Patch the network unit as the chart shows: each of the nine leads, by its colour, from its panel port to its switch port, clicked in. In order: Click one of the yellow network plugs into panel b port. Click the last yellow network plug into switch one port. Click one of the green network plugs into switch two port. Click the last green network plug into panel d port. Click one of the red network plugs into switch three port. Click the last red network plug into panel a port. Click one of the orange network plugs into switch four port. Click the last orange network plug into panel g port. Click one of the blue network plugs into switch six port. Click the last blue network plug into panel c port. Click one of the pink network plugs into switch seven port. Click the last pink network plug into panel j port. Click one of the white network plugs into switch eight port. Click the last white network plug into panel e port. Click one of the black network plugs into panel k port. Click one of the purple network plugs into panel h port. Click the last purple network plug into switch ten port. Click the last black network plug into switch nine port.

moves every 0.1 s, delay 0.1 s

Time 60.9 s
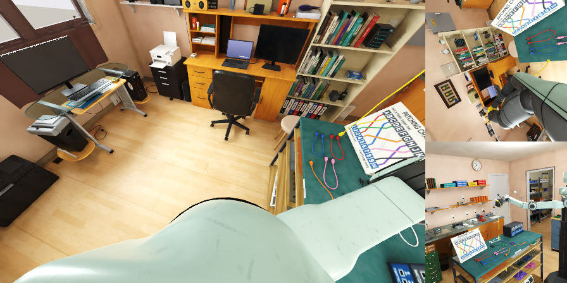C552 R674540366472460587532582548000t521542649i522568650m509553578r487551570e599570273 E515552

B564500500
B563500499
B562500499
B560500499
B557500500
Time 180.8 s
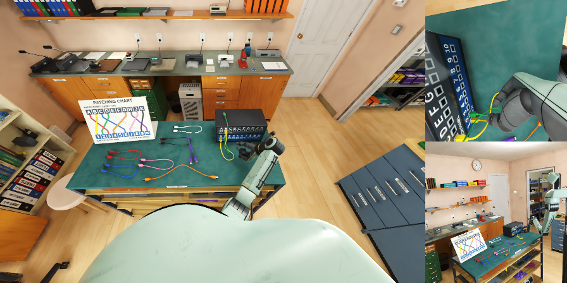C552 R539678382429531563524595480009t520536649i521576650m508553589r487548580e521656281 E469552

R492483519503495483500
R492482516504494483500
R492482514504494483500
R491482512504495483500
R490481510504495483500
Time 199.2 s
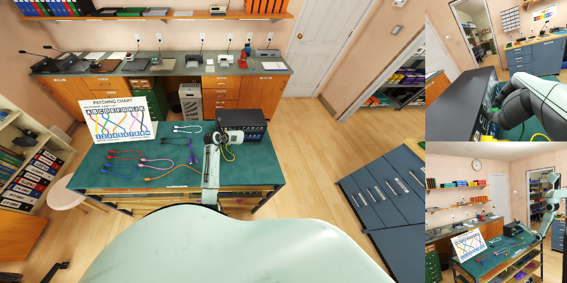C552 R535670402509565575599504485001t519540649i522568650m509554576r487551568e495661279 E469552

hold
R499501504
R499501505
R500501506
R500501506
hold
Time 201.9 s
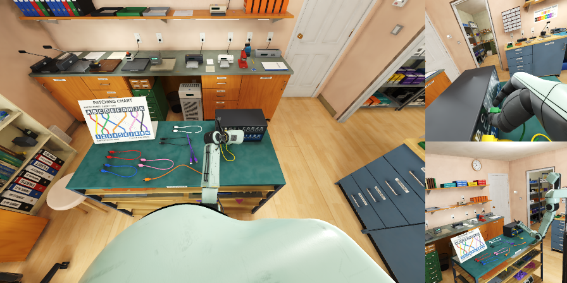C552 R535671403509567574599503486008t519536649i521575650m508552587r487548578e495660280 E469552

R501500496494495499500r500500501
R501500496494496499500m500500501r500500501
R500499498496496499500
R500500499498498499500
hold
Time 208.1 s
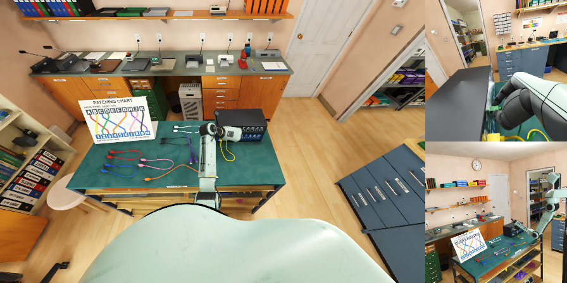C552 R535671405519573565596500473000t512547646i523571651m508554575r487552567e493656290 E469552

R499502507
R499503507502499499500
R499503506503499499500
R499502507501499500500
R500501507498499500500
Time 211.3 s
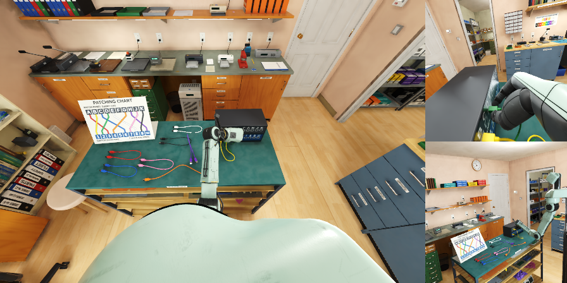C552 R535671403510573567599500485000t514544647i523572651m508554575r487552567e495658284 E469552

Rt500500499
R500500499t500499500i500500499
Rt500496500i500503499
Rt500496500i500504499
hold
Rt502498501i499500500m500499506r500498505
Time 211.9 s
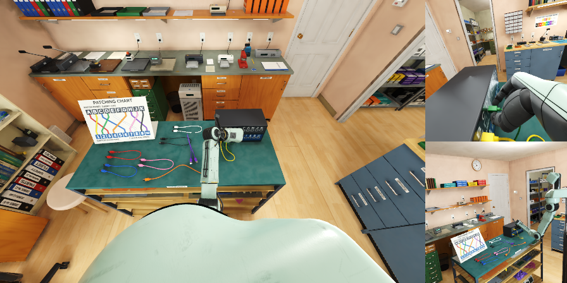C552 R535671403510573567599499485005t514540647i523576650m508554575r487552567e495659284 E469552

Rt504498501m500499507r500499506
Rt504498501i499499500m500500507r500499506
R500498498m499501505r500499506
R499493494i499500500m499501504r500498505
R498489489r500498505
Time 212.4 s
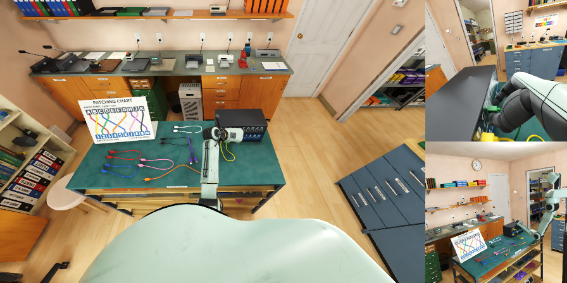C552 R535671403510573567599499485008t518538648i522576650m508554584r487550575e495659284 E469552

R498485486m500500502
R498483484m500500502
R497482485
R498485487m500499502
R498489490
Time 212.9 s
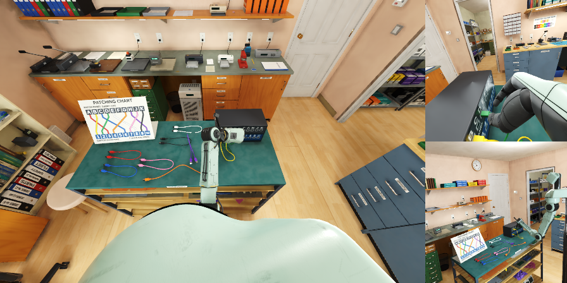C552 R534662395510573568599500485009t519537648i521576650m508554587r487548580e494660280 E469552

R499493494
Rm500499501
R500500500
hold
hold
R493495500500498500500
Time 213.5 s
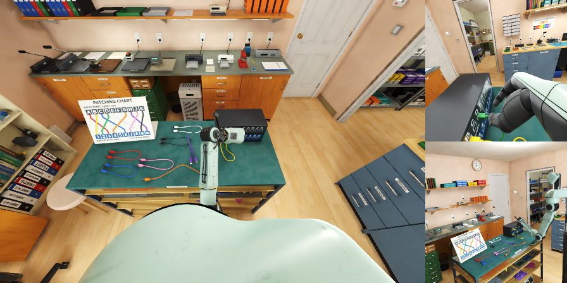C552 R533659392510573567599499485008t519537648i521576650m508552590r487548580e494661279 E469552

R485490500500496500500
R476488499501494500500
R469488499501492500500
R460491499500489500500
R454494499500487500500
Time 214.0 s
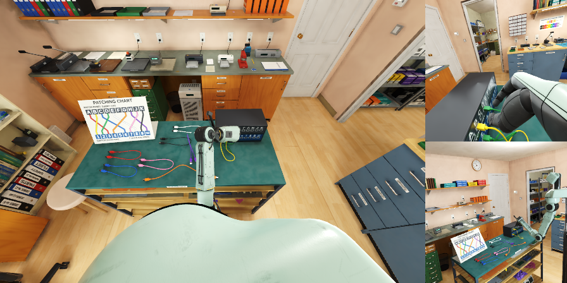C552 R523654392504573569600499494008t519537648i521576650m508552590r487548580e492661278 E469552

R451500498500487501500
R450505498500486501500
R451509498500486501500
R451512497500486501500
R451513497501486501500
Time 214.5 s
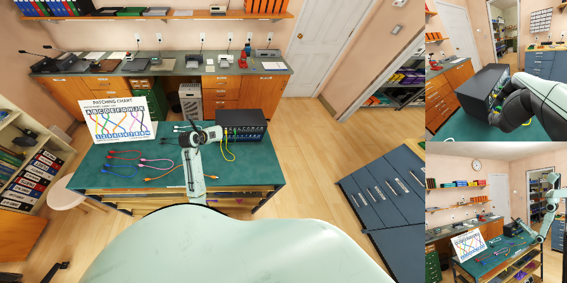C552 R495655391487573567598500519008t519537648i521576650m508552590r487548580e487663272 E469552

R451513497500486501500
R451513497500486501500
R451512497500486501500
R451511497500486501500
R451511497500486501500
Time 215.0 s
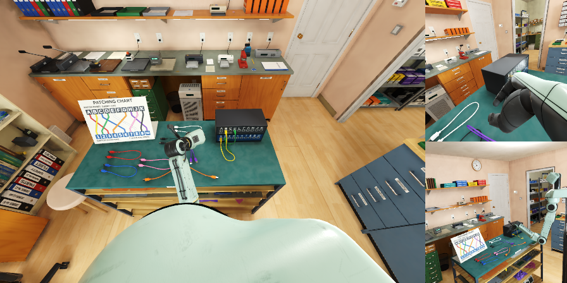C552 R467662389470572562590500544008t519537648i521576650m508552590r487548580e484664266 E469552

R450511497500486501500
R450510497500487500500
R451510496500487500500
R451510496500486501500
R451510496500486501500
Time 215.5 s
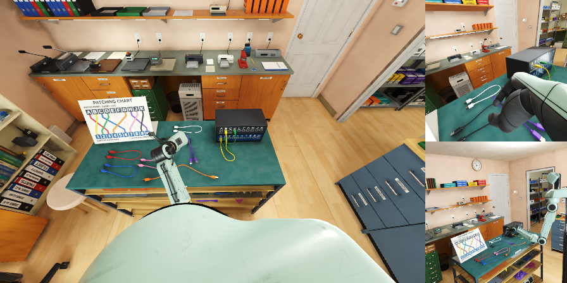C552 R439668387455573552576500565008t519537648i521576650m508552590r487548580e481664265 E469552

R450511496500486501500
R450511496500486501500
R450511496500487501500
R451511495500487501500
R451510495500487501500
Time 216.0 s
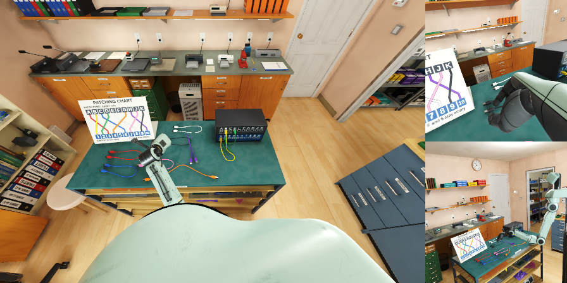C552 R410674384443572539557501582008t519537648i521576650m508552590r487548580e475662268 E469552

R451511494500487501500
R451510495500487501500
R451510495500487501500
R450510494501487501500
R450510493501487501500
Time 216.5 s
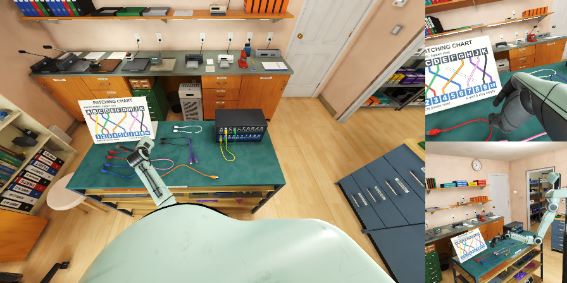C552 R382680380434572524535501594008t519537648i521576650m508552590r487548580e467659273 E469552

R451509493500487501500
R452509494500488501500
R453508494501488500500
R459507494501489500500
R466505494500492501500
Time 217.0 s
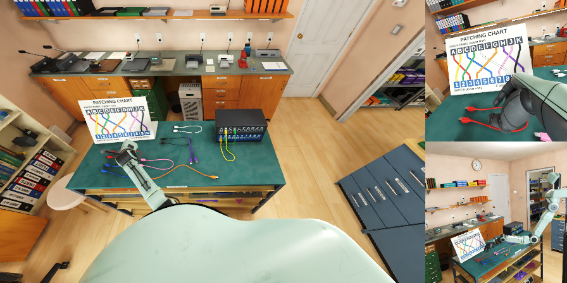C552 R354685375430571508512500599008t519537648i521576650m508552590r487548580e455653280 E469552

R475504495500494501500
R483502497500496500500
R492501499500498500500
hold
hold
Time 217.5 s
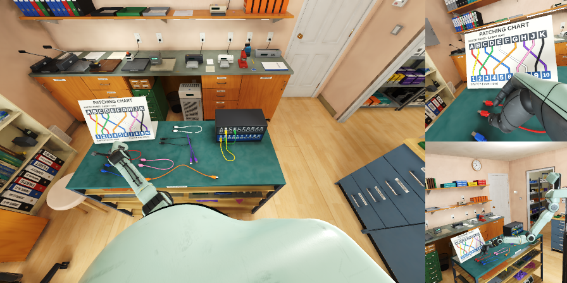C552 R341687372429571501501500600008t519537648i521576650m508552590r487548580e448647284 E469552

R501500501
hold
hold
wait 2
R495504502t501497500i500502500
R489509504
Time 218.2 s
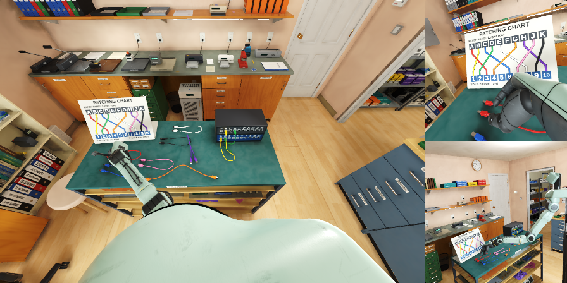C552 R342687372429571501501500600008t519537648i521576650m508552590r487548580e448647284 E469552

R484513506
R481516507500501500500
R482517507
R485517505
R489515502
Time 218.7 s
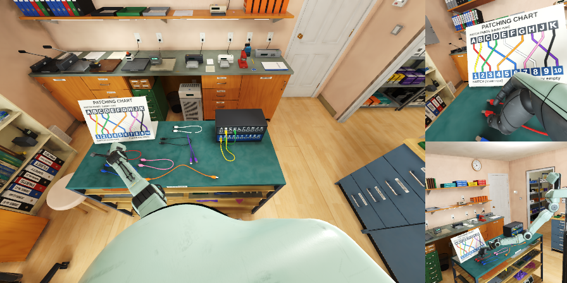C552 R333695376429571501501500600011t519534648i521578650m508552590r487548580e440638290 E469552

R493513500
R497508500
R499502500
Rt499500501
hold
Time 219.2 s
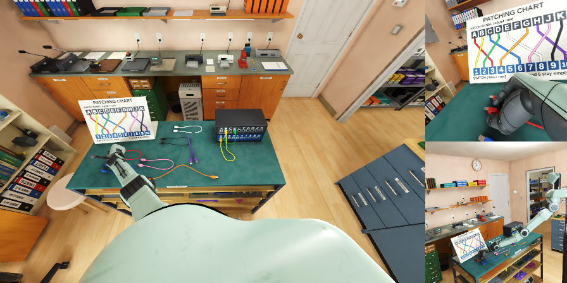C552 R329700376429570501502500600011t520535648i521578650m508552590r487548580e433630294 E469552

hold
Rt499503500i500497500
Rt499505500i500496500
Rt499505500
Rt499505500i500496500
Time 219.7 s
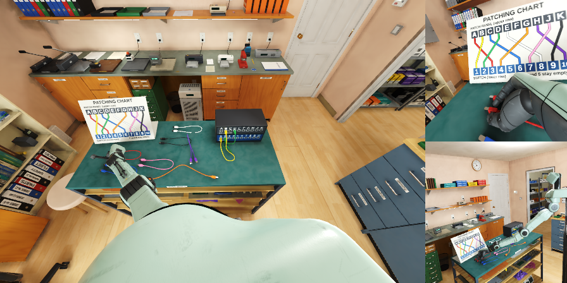C552 R329700376429570501502500600007t521538649i521575650m508552590r487548580e433630294 E469552

Rt498505499i500496500
Rt498506499i500496500
Ri500496500
Rt499500500i500499500
Rt499505498i501495498m500500498r500500499
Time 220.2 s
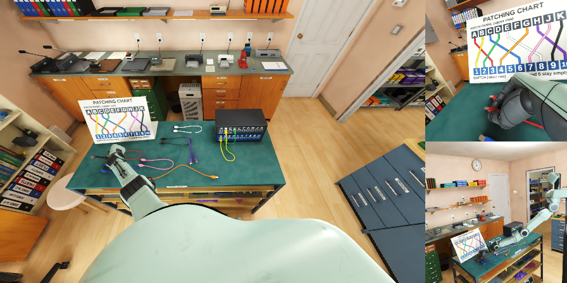C552 R329700376429570501502500600000t521542649i521571651m508552590r487548580e433630294 E469552

Rt500509497i502490497m500500496r500500496
Rt500512496i502489496
Rm500500496r500500496
Rt499510497m500500496r500500497
Rt499506498i501494498m500500496r500500497
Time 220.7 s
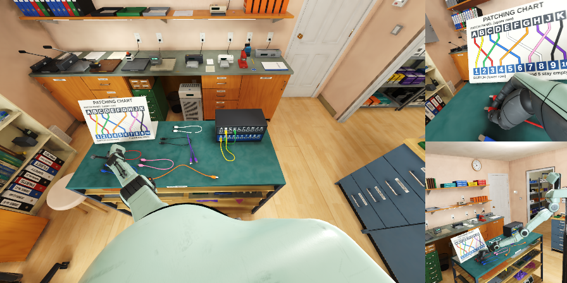C552 R329701376429571501502500600000t521543648i522569650m508552585r487548575e433630294 E469552

Rt499507498m500500496r500501497
Rt499506498m500500496r500501497
R500500500i500495499m500500496r500501497
R500491500t499505499m500501497r500501497
R500480500r500501498
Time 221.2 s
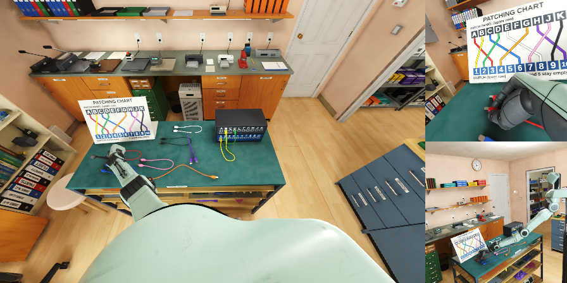C552 R330700376429571501502500600000t521543648i521570650m508553578r487549570e433630294 E469552

R497468501498500501500m500501500r500501500
R492460502494501504500t501506498i501494498r500501500
R487455504490502506500t501508498i501493498
R485454505487501508500t501509497i501491497m500500499r500501499
R485452504485501509500t501510497i502490497
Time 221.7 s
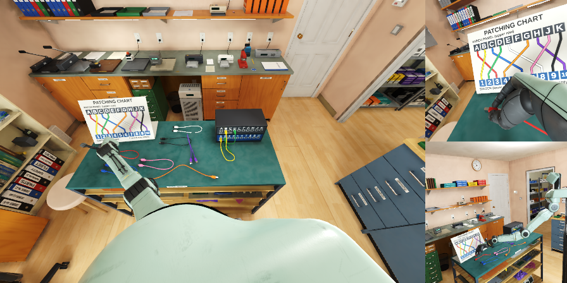C552 R325680377425566495504512599000t520543648i521570650m508554578r487551569e435633293 E469552

R486452503484500509500t501511497i502489496
R487450501485500509500i502488496m500500499r500500499
R488451499485499509500
R488451497486499509500
R489452496486499509500t502512496
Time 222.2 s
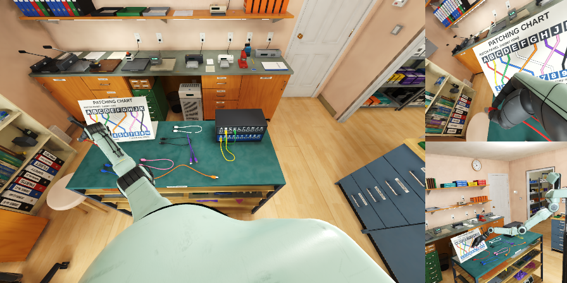C552 R317652377415547479500540592000t520543648i522569650m508554576r487551568e432623300 E469552

R489452494486498509500
R489451494487497509500
R491452493487497508500
R493452492487497508500
R495452492487497508500
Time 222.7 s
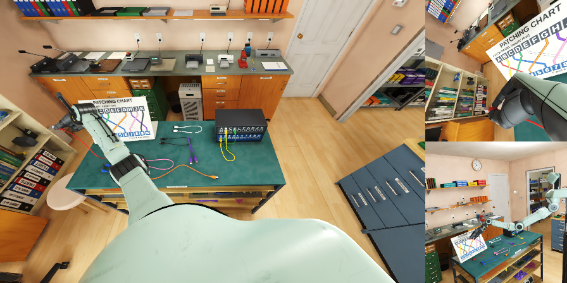C552 R311625372409526466488561578000t521544648i522570650m508554576r487551567e429613306 E469552

R496451492488497508500
R498451491488497508500
R499451491488496508500
R501451491488495508500
R503452491488495507500
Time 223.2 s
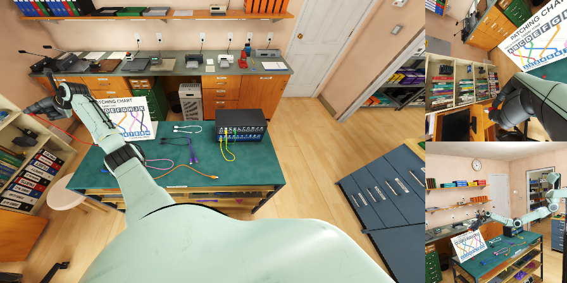C552 R310596367409503458474575561000t521544648i522570650m508554576r487551567e427604311 E469552

R505452491489495507500
R506451490489495507500
R507452490488495507500
R507452490489494507500
R508453490489494507500
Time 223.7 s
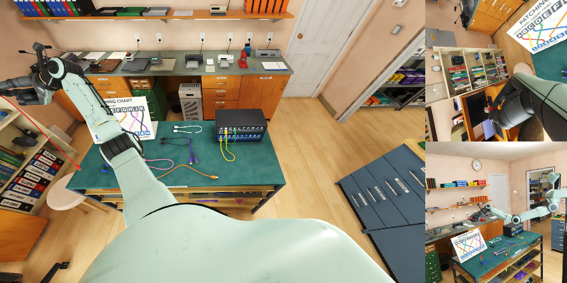C552 R313569361414481452459582540000t521544648i522570650m508554576r487551567e427595315 E469552

R509454490489494506500
R508459490490494506500
R507465491492495505500
R505472493494496504500
R504480496495497503500t502507498i501492498
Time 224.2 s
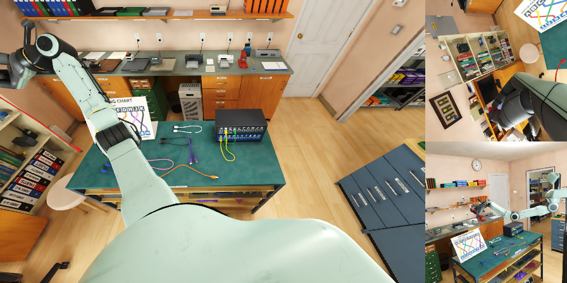C552 R317545356422463449447582521000t521544648i522570650m508554576r487551567e428587319 E469552

R503488498497498502500t502504499i501496499
R501495499t500505499i501494499m500500501r500500501
Rt499505499i501494498m500500502r500499502
hold
hold
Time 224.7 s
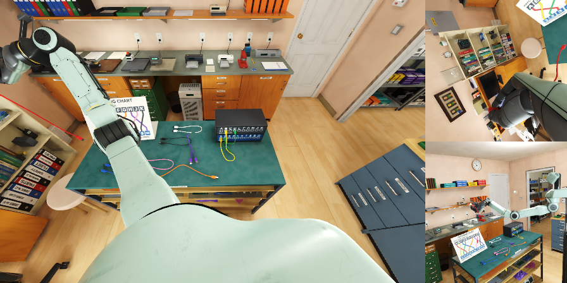C552 R318540355424460448445582517000t520543649i522570650m508554577r487551569e428584319 E469552

hold
hold
B500500497
B500500491
B500500484
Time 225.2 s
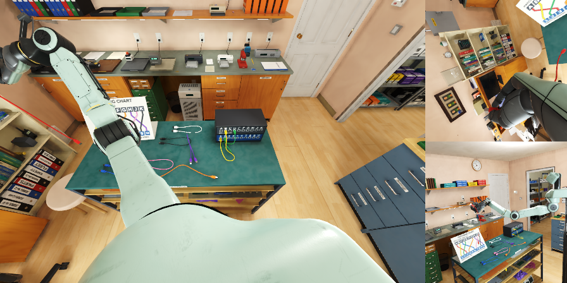C552 R318541355424460448445582517000t519543649i522570650m508554578r487551569e428584319 E469552

B500500477
R502500502 B500500471
B500500466
B500500460
R501499500 B500500454
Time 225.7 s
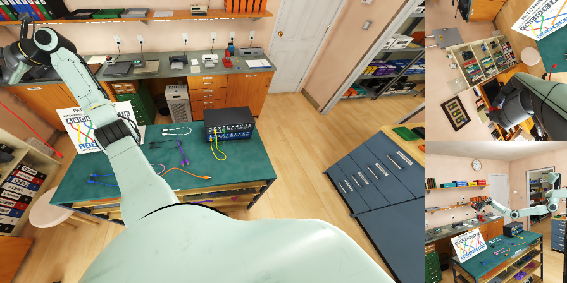C552 R318541355424460449445582517000t519543649i522570650m508554578r487551569e427584318 E469552

B500500450
B500500446
R501500501 B500500442
R501500501 B500500438
B500500436
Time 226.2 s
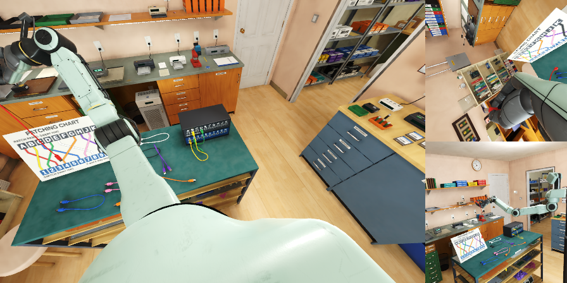C552 R318541355424460448445582517000t519543649i522570650m508554578r487551569e426584318 E469552

B500500434
B500500433
B500500433
B500500433
R500500500500501500500 B500500433
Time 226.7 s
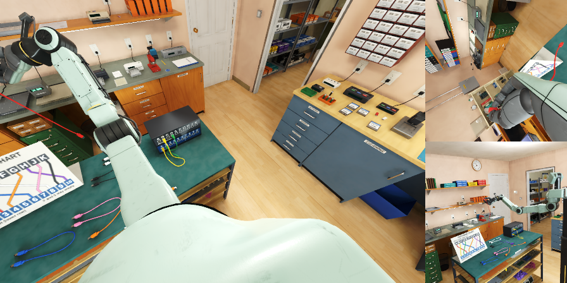C552 R319541355424460448445582517000t519543649i522570650m508554578r487551569e426584318 E469552

B500500435
B500500437
R500499499 B500500440
B500500443
B500500447
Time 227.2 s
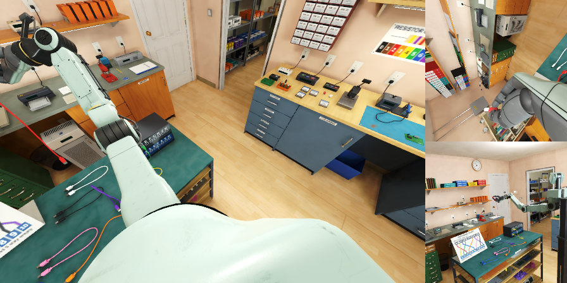C552 R318541356424460449445582517000t519543649i522570650m508554578r487551569e426584318 E469552

B500500452
R500500499 B500500457
B500500462
B500500467
R499499498 B500500473
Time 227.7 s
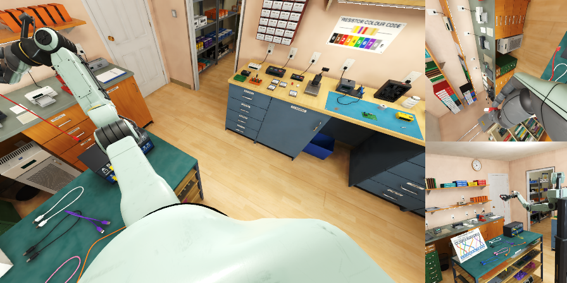C552 R318541355424460449445582517000t519543649i522570650m508554578r487551569e427585318 E469552

B500500480
B500500487
R499500498 B500500494
hold
Rt501507498i501493498
